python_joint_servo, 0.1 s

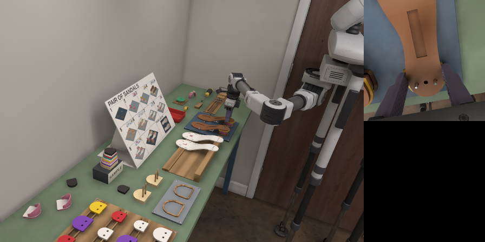R joints -71 89 90 129 -89 -91 -58, 610 43 47, 0 0 -100, 1 -100 0, 48. Torso joints 593. Base. Camera 373 1486 761, 29 -83 -47, -92 -38 11
arm.servo_j([-1.240, 1.550, 1.571, 2.251, -1.558, -1.586, -1.016])
arm.gripper.move(0.048)
torso.move(0.593)
base.move(0.000, 0.000, 0.000)

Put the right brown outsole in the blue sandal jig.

arm.gripper.move(0.063)
